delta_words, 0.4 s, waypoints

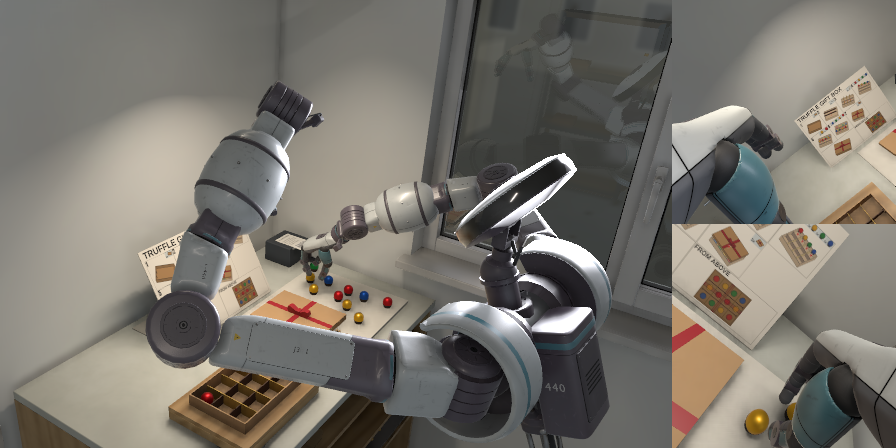R 9 1030 1838, 2 99 11, -88 -3 48, 12, tips 22 35 153, 23 81 155, 9 54 93. L -149 536 1264, 0 100 0, 77 0 -63, 119, tips 21 14 152, 30 -130 154, 6 -130 154. Base. Camera 1971, 3 42 91, 100 -7 0

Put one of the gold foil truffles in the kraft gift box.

R left 2 down 22 near 9 open 9t500494500i499506500m500500500 L away 1 B500500500
